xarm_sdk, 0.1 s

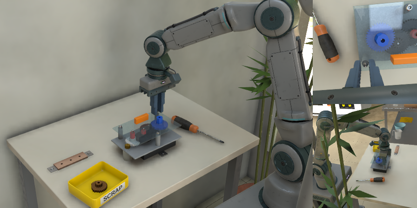R 485 154 945, -1 -1 -100, -6 100 -1, 15. Camera -422 875 1617, 68 -54 -49, -61 -79 2
arm.set_servo_cartesian([485.4, 154.5, 945.2, -179.6, -0.4, -176.6])
arm.set_gripper_position(116)

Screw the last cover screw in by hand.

arm.set_servo_cartesian([485.5, 154.6, 945.1, -179.6, -0.4, -175.8])
